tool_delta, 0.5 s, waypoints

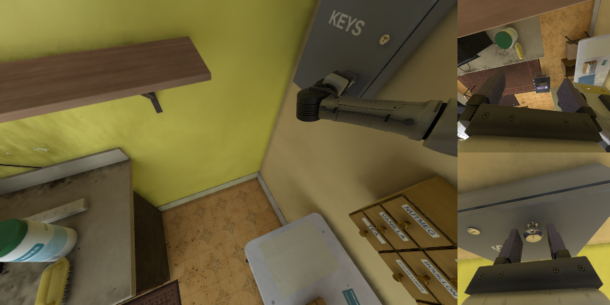R 364 277 458, 80 0 60, 0 100 0, 46. L -503 65 127, 0 100 0, 100 0 -4, 94. Base. Head 2 55. Camera 1720, 0 82 57, 100 0 0

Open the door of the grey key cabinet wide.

R498500517500502500460 L500500500 B500500500
